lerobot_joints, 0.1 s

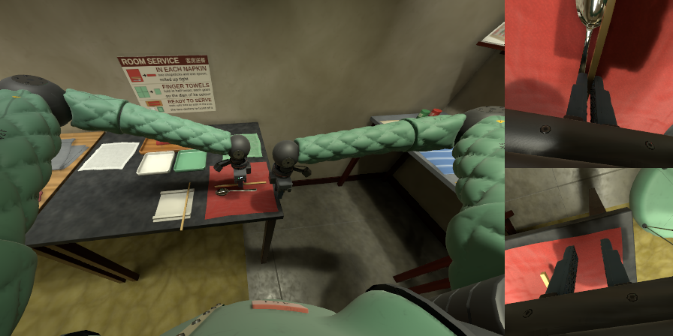R joints 86 52 -105 134 75 -78 -6, 527 -159 871, 0 0 -100, -100 1 0, 30. L joints 96 25 -116 116 84 -67 1, 608 -10 846, 0 0 -100, 100 -1 0, 6. Torso joints 672. Base. Head -7 46. Camera 139 -1 1434, 69 -9 -72, -12 -99 1
{"right_j1.pos": 86.3, "right_j2.pos": 52.0, "right_j3.pos": -105.3, "right_j4.pos": 133.8, "right_j5.pos": 75.2, "right_j6.pos": -78.1, "right_j7.pos": -6.0, "right_grip.pos": 27, "left_j1.pos": 95.6, "left_j2.pos": 25.2, "left_j3.pos": -115.5, "left_j4.pos": 116.1, "left_j5.pos": 83.8, "left_j6.pos": -67.4, "left_j7.pos": 0.6, "left_grip.pos": 5, "t1.pos": 672.3, "forward.pos": 0.0, "left.pos": 0.0, "turn_left.pos": 0.0, "pan.pos": -7.0, "tilt.pos": 45.8}

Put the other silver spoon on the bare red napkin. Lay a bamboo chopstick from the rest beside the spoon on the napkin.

{"right_j1.pos": 86.3, "right_j2.pos": 52.0, "right_j3.pos": -105.3, "right_j4.pos": 133.8, "right_j5.pos": 75.2, "right_j6.pos": -78.1, "right_j7.pos": -6.0, "right_grip.pos": 27, "left_j1.pos": 95.1, "left_j2.pos": 25.0, "left_j3.pos": -115.6, "left_j4.pos": 115.9, "left_j5.pos": 83.4, "left_j6.pos": -67.2, "left_j7.pos": 2.0, "left_grip.pos": 4, "t1.pos": 672.2, "forward.pos": 0.0, "left.pos": -0.1, "turn_left.pos": 0.0, "pan.pos": -7.0, "tilt.pos": 45.8}
